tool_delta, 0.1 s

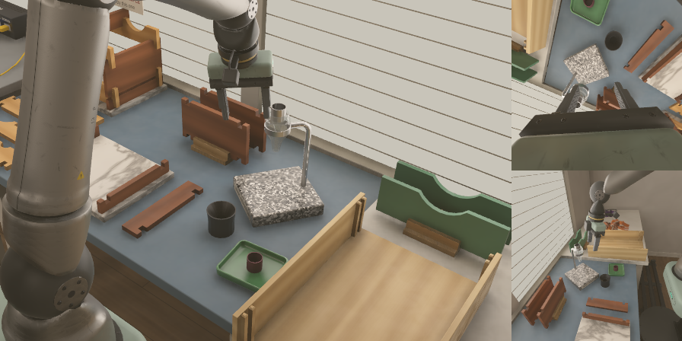R 2 564 981, 11 98 17, -99 11 5, 66. Camera 1583, 2 58 81, 100 -4 0

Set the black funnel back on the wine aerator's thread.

R517516519496504475502
